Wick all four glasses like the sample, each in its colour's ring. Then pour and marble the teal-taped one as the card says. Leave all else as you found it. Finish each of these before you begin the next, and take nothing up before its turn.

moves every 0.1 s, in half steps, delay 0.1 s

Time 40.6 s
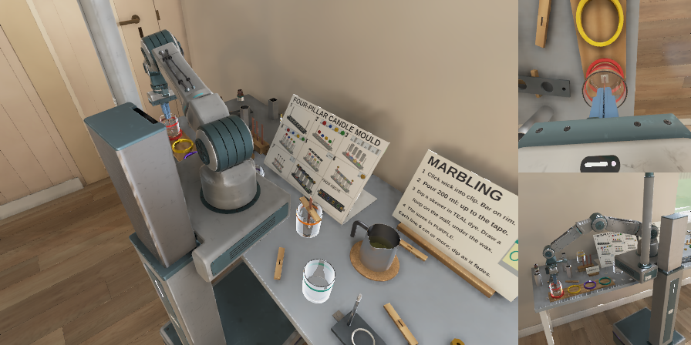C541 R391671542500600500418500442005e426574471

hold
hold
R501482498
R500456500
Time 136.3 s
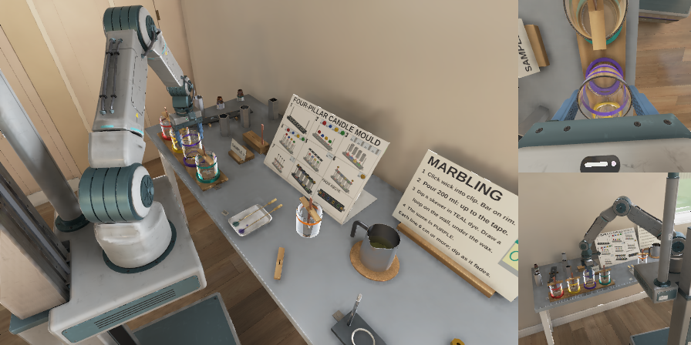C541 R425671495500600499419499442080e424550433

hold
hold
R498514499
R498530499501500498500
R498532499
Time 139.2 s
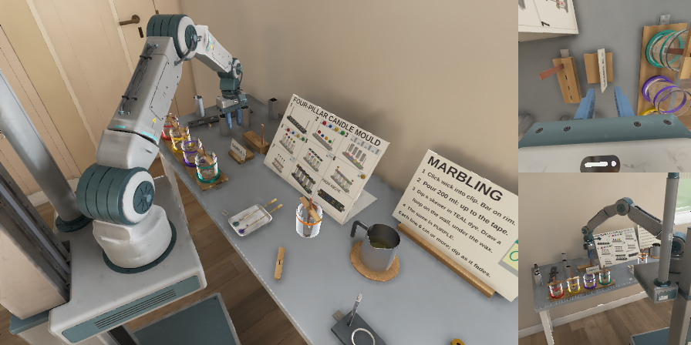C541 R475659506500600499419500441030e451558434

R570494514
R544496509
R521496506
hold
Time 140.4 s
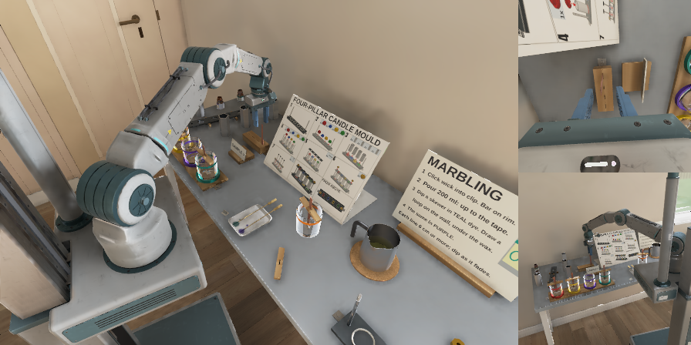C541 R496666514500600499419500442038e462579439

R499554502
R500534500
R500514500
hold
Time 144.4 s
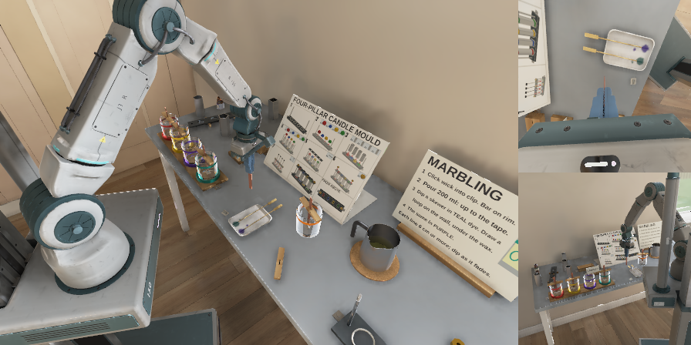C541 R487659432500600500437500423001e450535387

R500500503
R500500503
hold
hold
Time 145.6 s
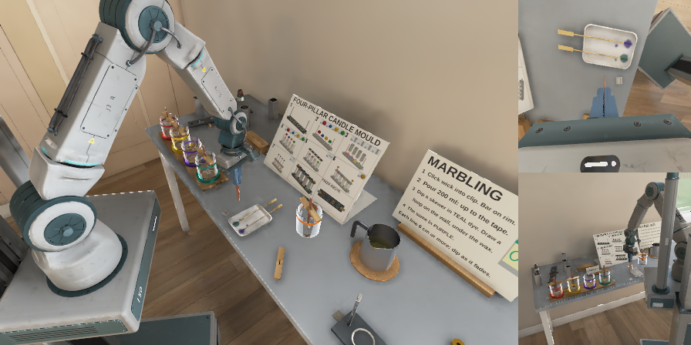C541 R471668426500600500435500424001e445534390

R459522488
R475514490
R488506496
hold
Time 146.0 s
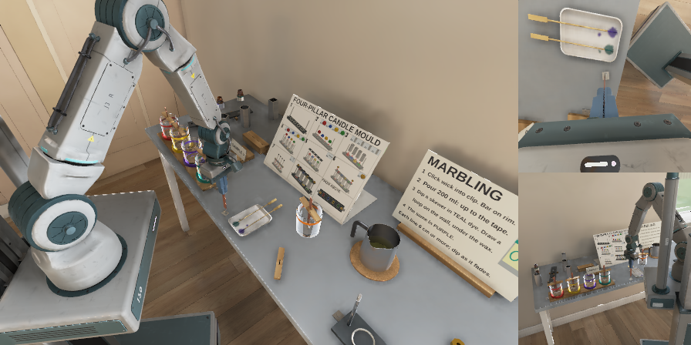C541 R463672423500600500435500424001e443534392

hold
R504504498500502500500
R507508498
R504512498
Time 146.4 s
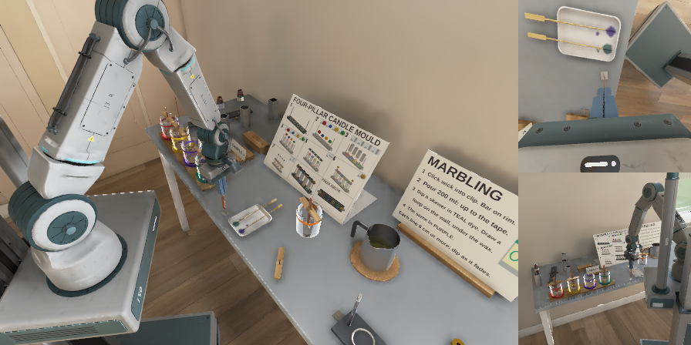C541 R464673423500600500435500424001e443535392

R500512500
R496512502
R498512503
R498510503
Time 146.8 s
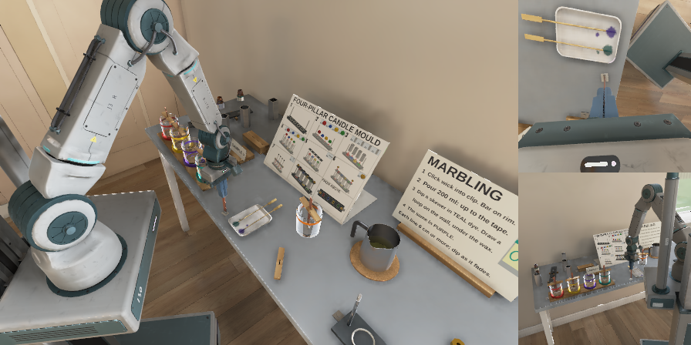C541 R464675423500600500434500424001e444537394

R499508502
hold
hold
hold
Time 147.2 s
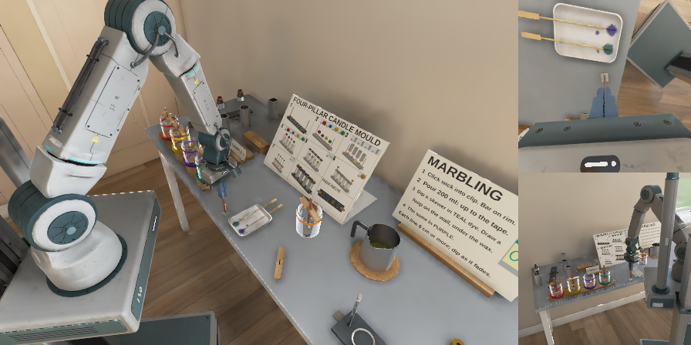C541 R464677424500600500434500424001e445537394

R498508499
R498514499
R500520500
R500524500
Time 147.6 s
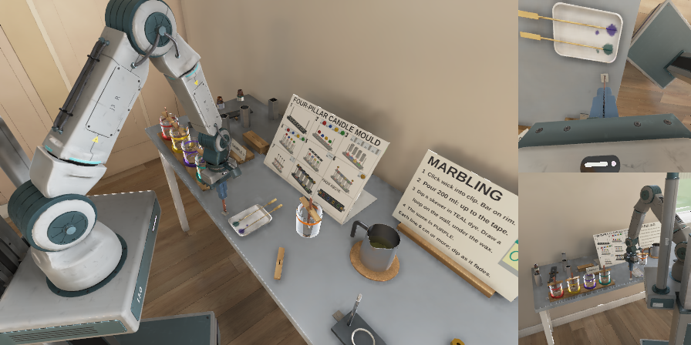C541 R463677424500600500434500424001e445538395

R500526500
hold
hold
R500502500
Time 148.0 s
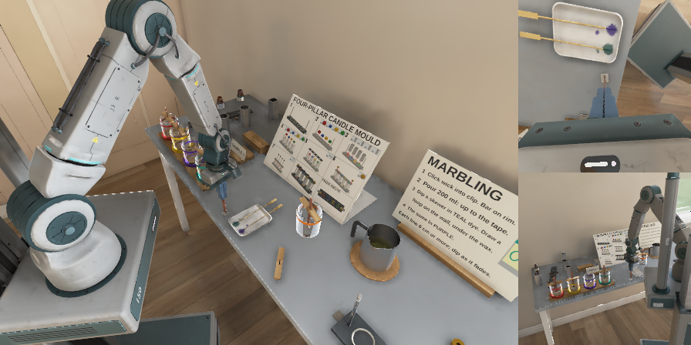C541 R463678424500600500434500424001e445538395

R497480500
R483454502502502501500
R463434502502504501500
R433438511501506498500e429450483
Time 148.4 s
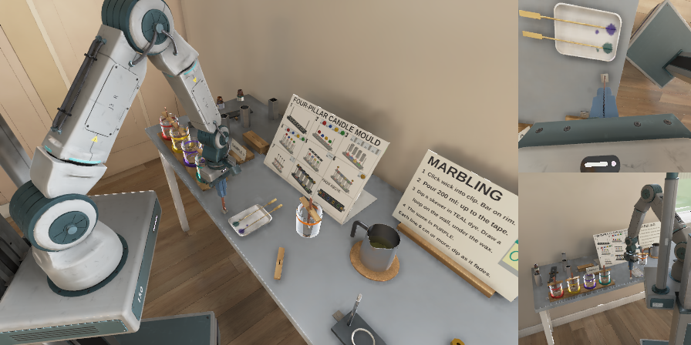C541 R461672424500600500434500425001e440532390

R406448523500506500500e414458497
R398452547500508500500e415470505
R408454570500510500500
R420456593500510500500
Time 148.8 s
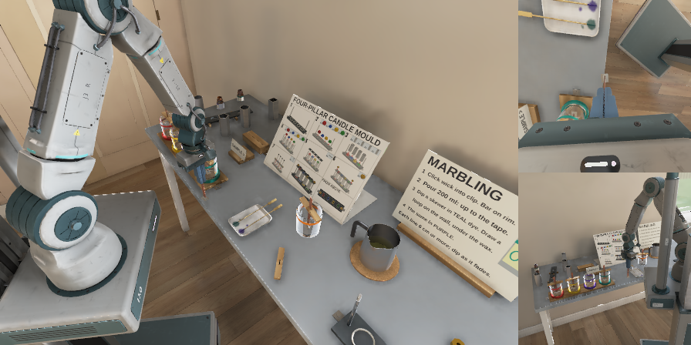C541 R442660431500600501430500429001e423525391

R432456607500510500500
R446458612500510500500
R456460615500510500500
R468462622500510500500
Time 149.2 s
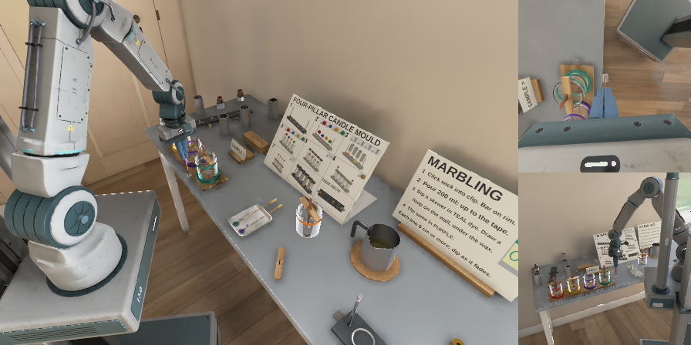C541 R429651453500600500425500434001e414527397

R480466627500510500500
R494470629502510501500
R504478625502508501500e497560563
R508492610502506501500
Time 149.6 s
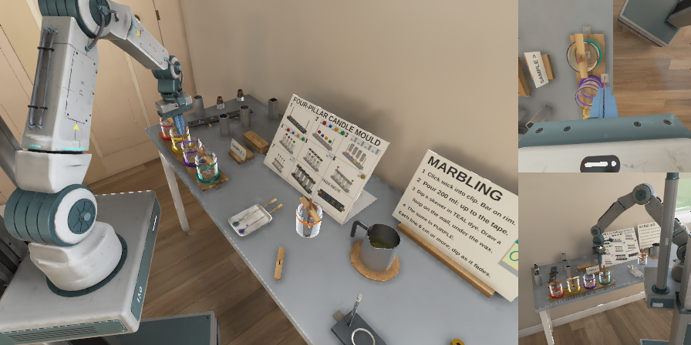C541 R425644479500600500420500440001e413538409

R508508587501506498500
R507516553
R503518522
R501512506
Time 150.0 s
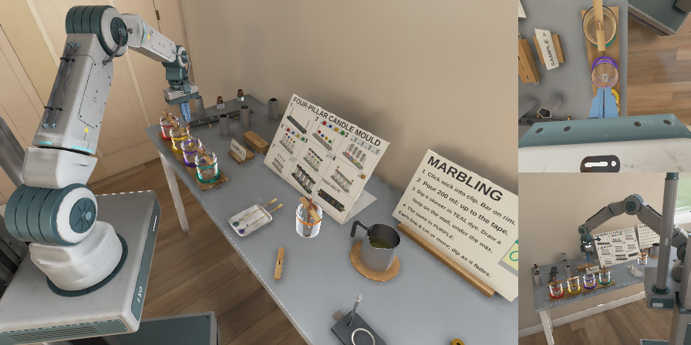C541 R426646495500600500418500442001e413548418

hold
hold
hold
R494520498
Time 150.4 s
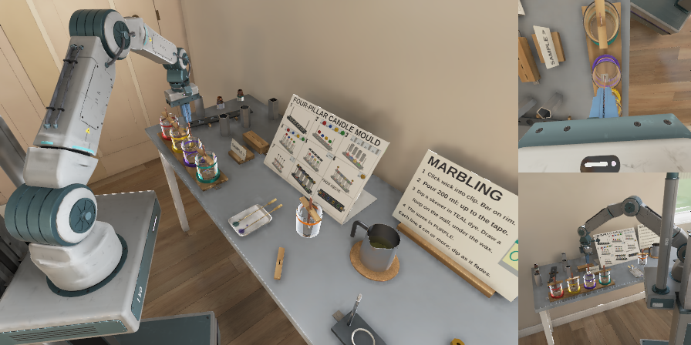C541 R426647495500600500418500442000e413548418

R491544498
R491570498
R497582500
R498576499
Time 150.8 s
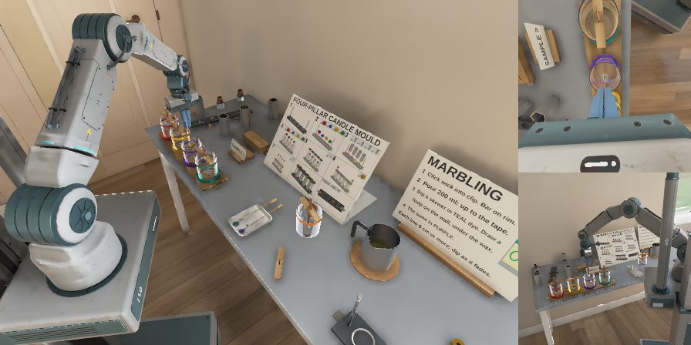C541 R425657495500600500418500442000e413554422

R500558500
R498538499
R500526500
R500518500
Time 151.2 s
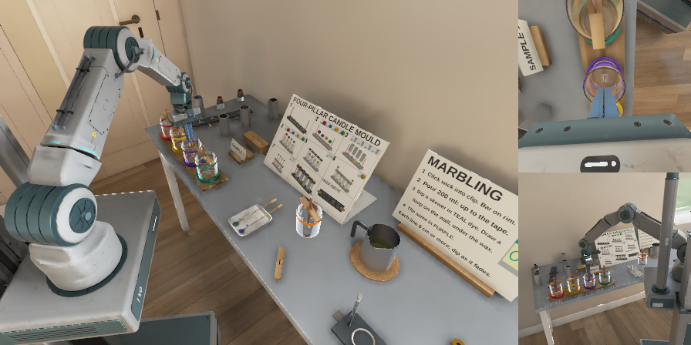C541 R424669495500600500418500442000e414559425

R500512500
R501506498
hold
hold
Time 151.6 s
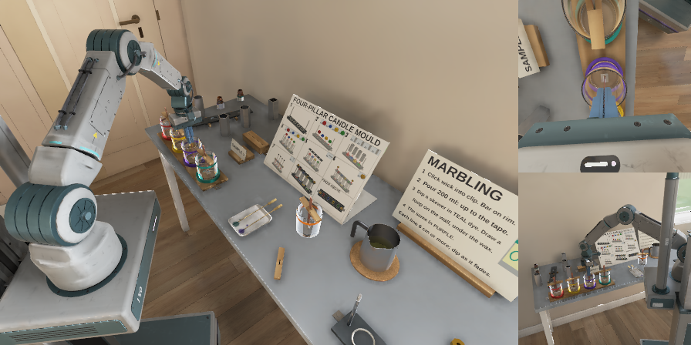C541 R425671495500600500418500442000e414560425

hold
R500502500500500500515
hold
hold
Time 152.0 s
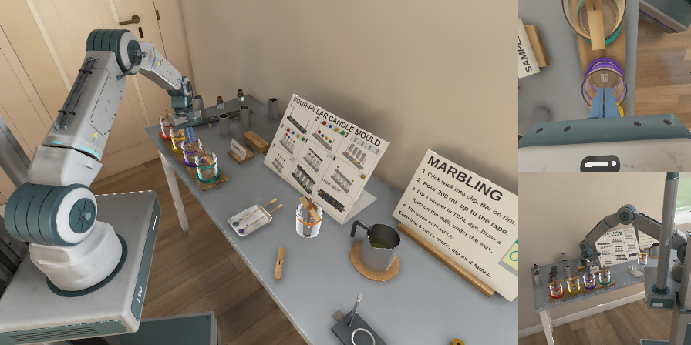C541 R425671495500600500418500442015e414560425

hold
R500484497
R500458497
R500430500
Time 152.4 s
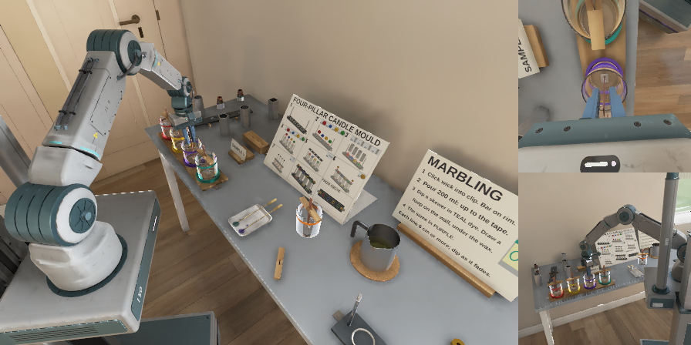C541 R425669495500600500418500442016e414557424

R500410500e491454473
R509412489500502500500e495450468
R519430469500506500500e503448464
R540456442499510502500e513446457
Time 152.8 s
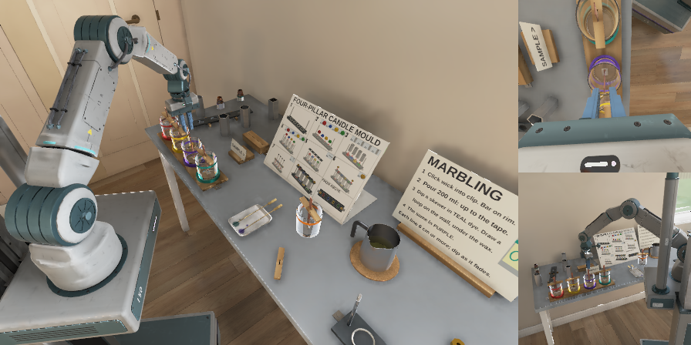C541 R425652493500600501418501443016e413547417

R557482417499512502500
R567504400500516500525
R569520394500518500500
R568528393500518500500
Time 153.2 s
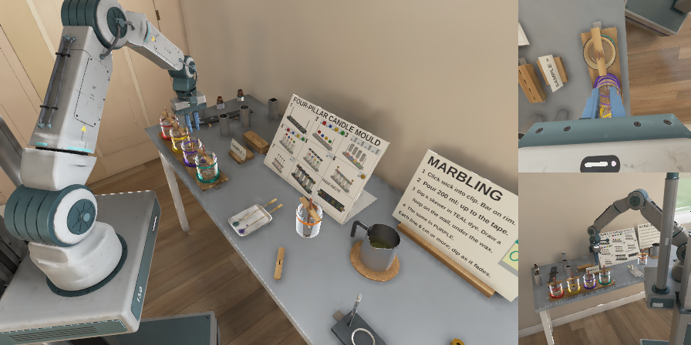C541 R438650476500600501412500452041e419537407

R569534394500520500500
R569534394499520502500
R569534394499522502500
R568534393500522500500e536492473
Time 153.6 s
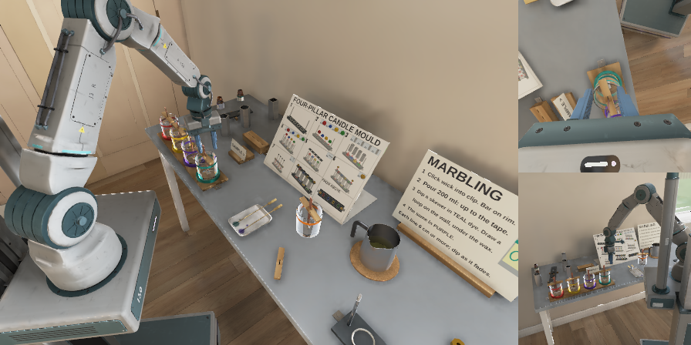C541 R452656454499600501407500464041e427533400

R568534393498522499500
R569532394498522499500
R571534396500522500500
R569534394500522500500
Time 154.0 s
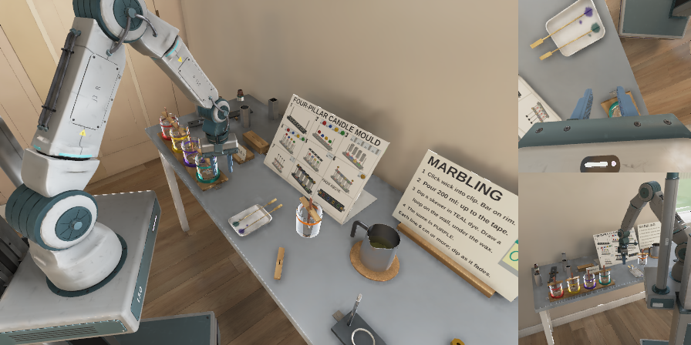C541 R467664432500600500402500480041e437532393

R568534393500524500500
R569534394500522500500
R569534394500520500500
R568534396500520500500
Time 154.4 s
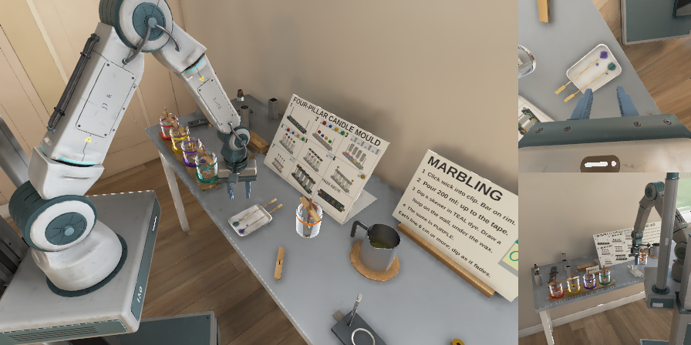C541 R482671410500600501400500496041e451535385

R567534395498520499500
R568534396498518499500e561528454
R569534394500518500500e560530448
R565532403500516500500e557530446
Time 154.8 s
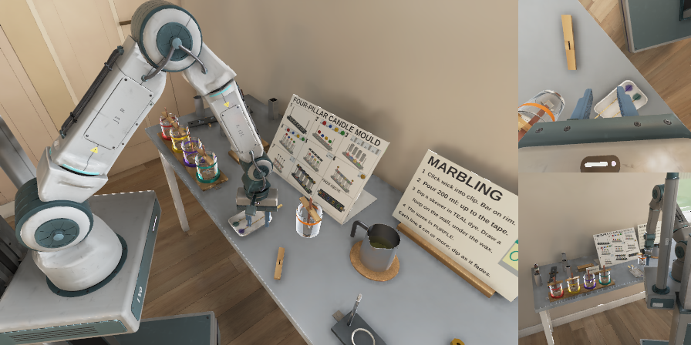C541 R497678388500600500401500510041e465540374

R554526418500512500500
R538520441500506500500
R524512463500504500500
R512506481
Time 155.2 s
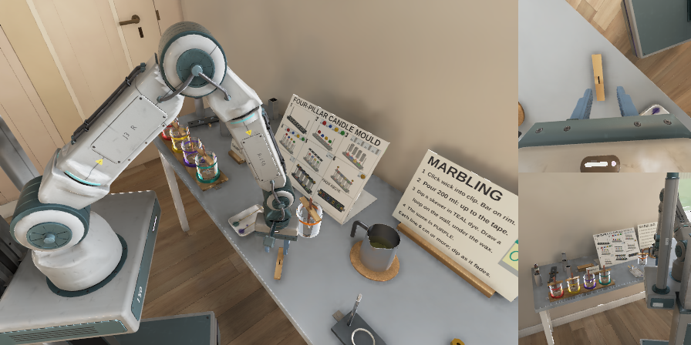C541 R507684373499600501402499518041e472545365

hold
R501500498
hold
hold
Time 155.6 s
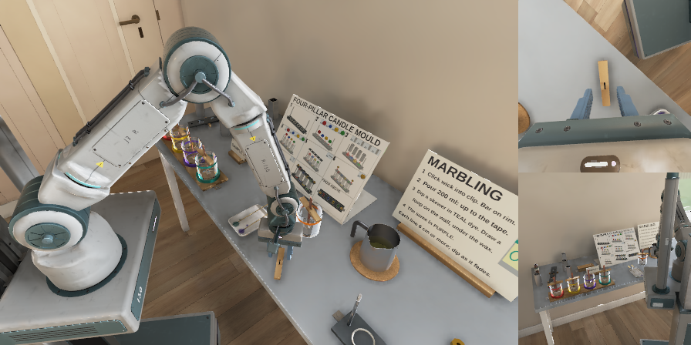C541 R509684371500600501402500519041e473545364

R500520503
R499540507498502499500
R499550507
R500544503
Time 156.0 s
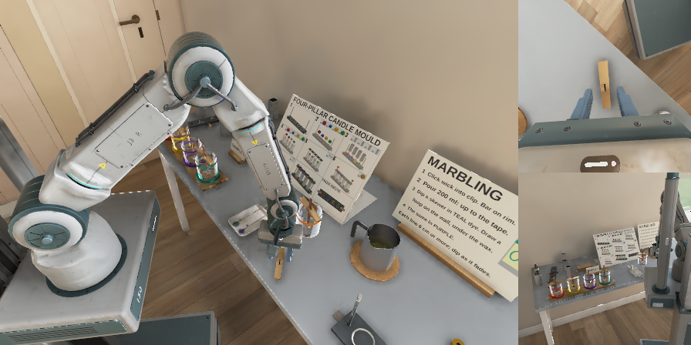C541 R508689372500600500402500519041e476550367

R500534500
R500522500
R500510500
hold
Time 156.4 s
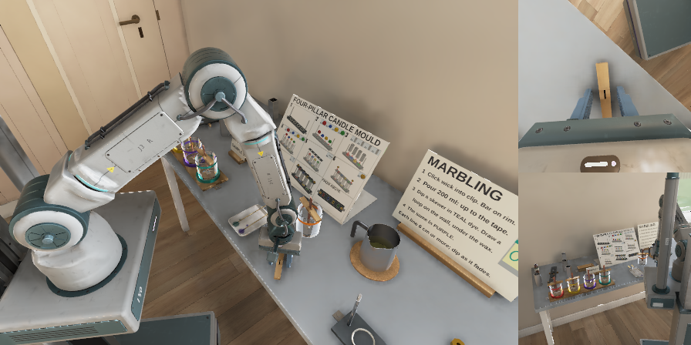C541 R509696373500600500402500519041e479555367

hold
hold
R499500502500500500471
hold
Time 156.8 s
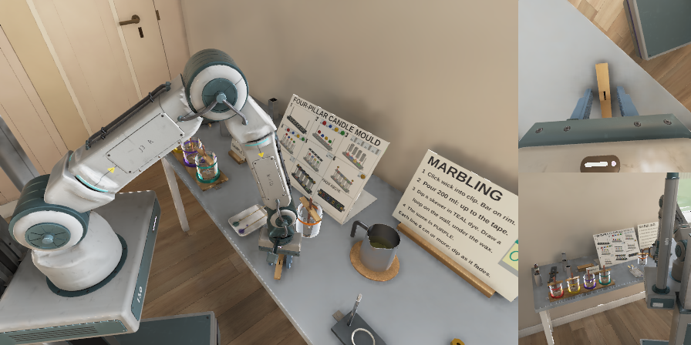C541 R509696372500600500402500519038e479555367

R500500500
hold
R500496500
R499476502500500500494
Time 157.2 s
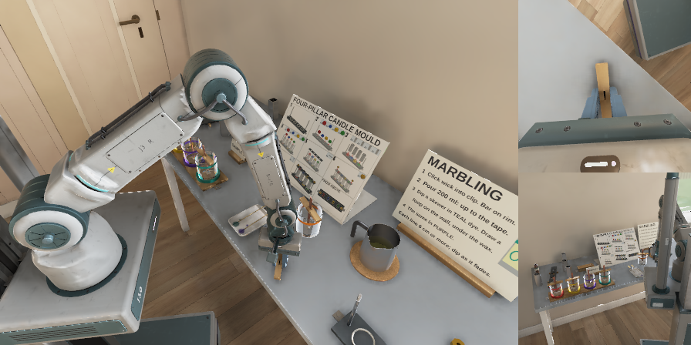C541 R508696372500600500402500519017e479554367

R497454510500498500500
R489442537500494500500
R480444568500490500500
R471450599500486500500
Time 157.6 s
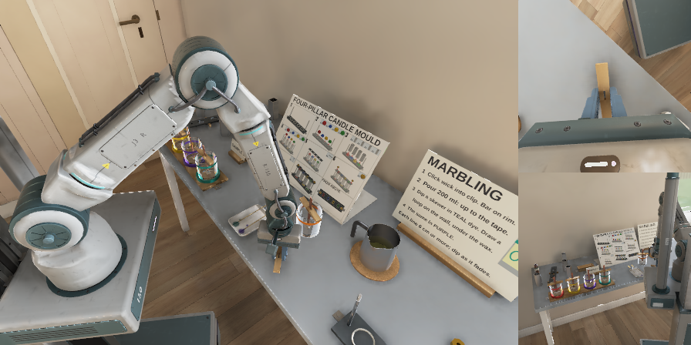C541 R507687377500600500401500517017e471546371

R465456614500484500500
R458462619500484500500e439480572
R452464617500482500500
R446464615500480500500
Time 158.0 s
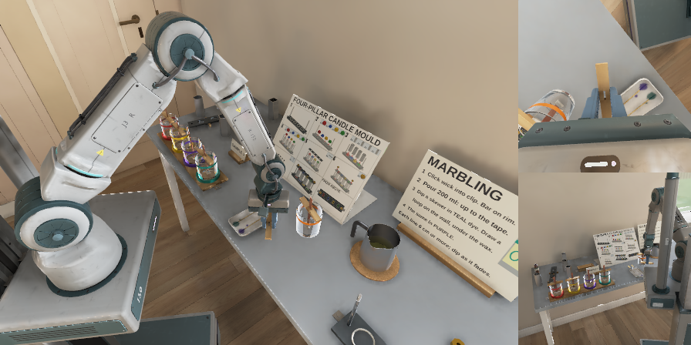C541 R500678398500600500400500507017e462542381

R441464611500480500500
R438464609500480500500
R434464608502478501500
R431464606502476501500
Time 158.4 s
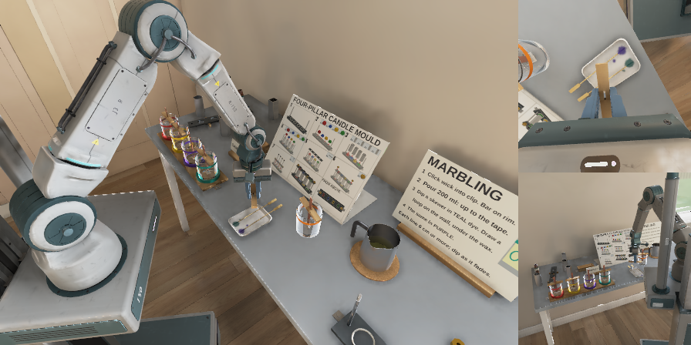C541 R486670424500600500400500491017e446538394

R428464603500478500500
R428464603500478500500e441496537
R426464605500478500500
R424464601500478500500
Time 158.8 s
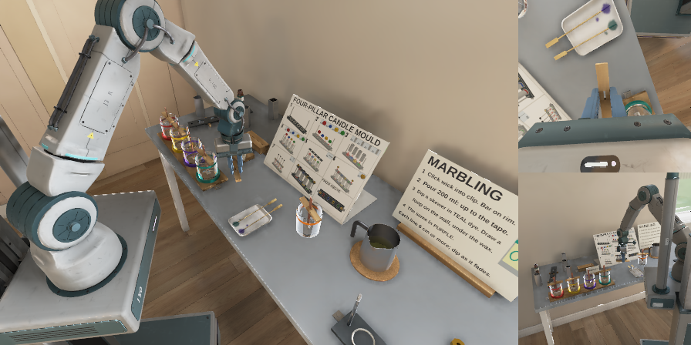C541 R470662446500600500403500474017e434537401

R423464600500478500500
R420464597500478500500
R415466593500480500500
R410466590502480501500
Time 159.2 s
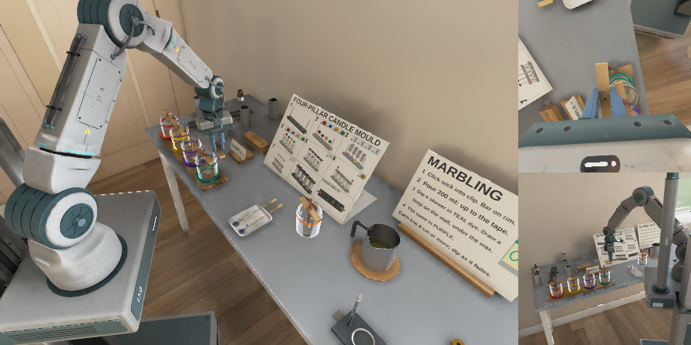C541 R453655466500600499409500459017e425539407

R408464586502482501500
R403466582500482500500
R401474575500484500500e450520529
R413488564500488500500e455524528
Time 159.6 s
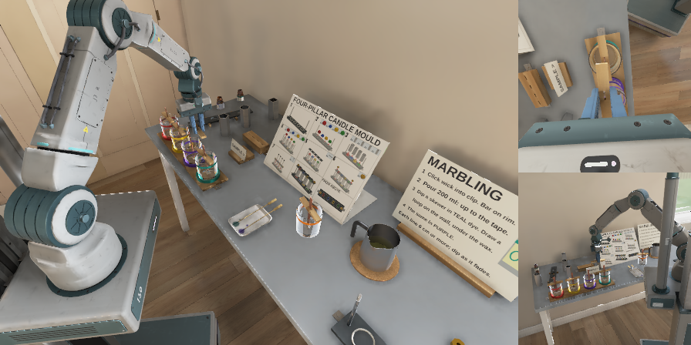C541 R433648484500600499415500447017e415542413

R431500550500490500500e465526526
R458512531
R481518515502498501500
R495512504
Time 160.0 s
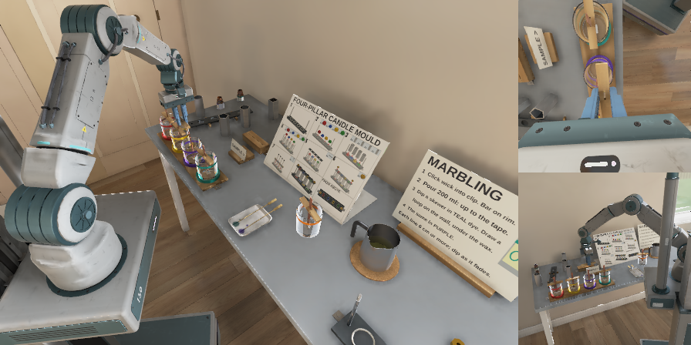C541 R420648493500600499418500442017e410547418

hold
hold
hold
R513510503
